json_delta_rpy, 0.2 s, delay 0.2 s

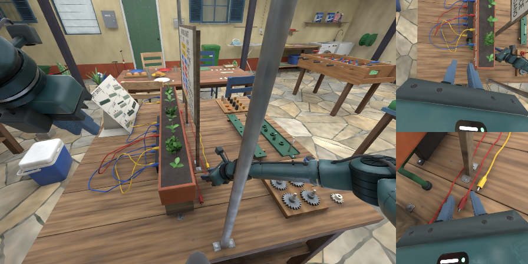R 567 -41 30, 48 53 -70, 75 -66 1, 37. L 370 223 408, 51 1 -86, 0 -100 -1, 25. Base. Head 0 35. Camera 117 0 579, 82 0 -58, 0 -100 0

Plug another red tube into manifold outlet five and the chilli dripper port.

{"right": {"position": {"x": 0.0, "y": 0.0, "z": -5.0}}}
